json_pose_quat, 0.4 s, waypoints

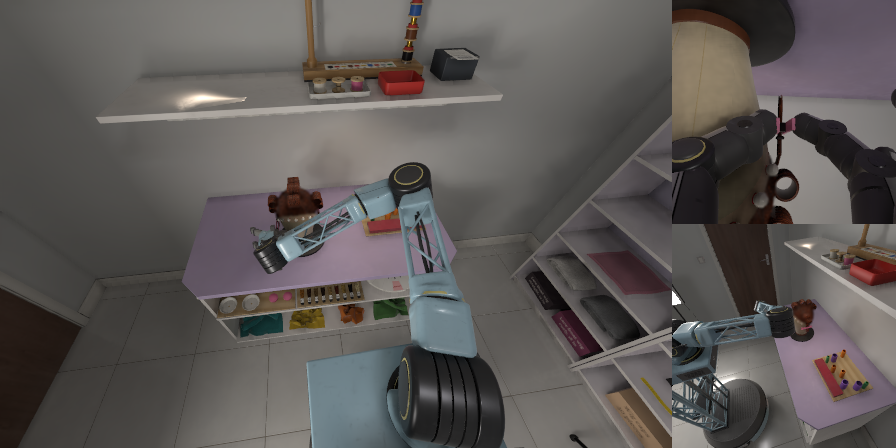R 709 327 136, 81 4 -59, -3 100 2, 10, tips 0 -17 176, 30 95 176, 0 16 178, -30 95 177. Base. Camera 18 191 936, 66 -10 -74, -15 -99 0
{"arm": {"position": [0.709, 0.327, 0.136], "rotation": [0.455, -0.008, 0.890, 0.016], "gripper": 0.010, "thumb": [0.000, -0.017, 0.176], "index": [0.030, 0.095, 0.176], "middle": [0.000, 0.016, 0.178], "ring": [-0.030, 0.095, 0.177]}, "base": [0.000, 0.000, 0.000]}

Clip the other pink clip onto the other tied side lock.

{"arm": {"position": [0.715, 0.327, 0.137], "gripper": 0.000, "thumb": [0.000, -0.009, 0.173], "index": [0.030, 0.095, 0.177], "middle": [0.000, 0.003, 0.173]}}
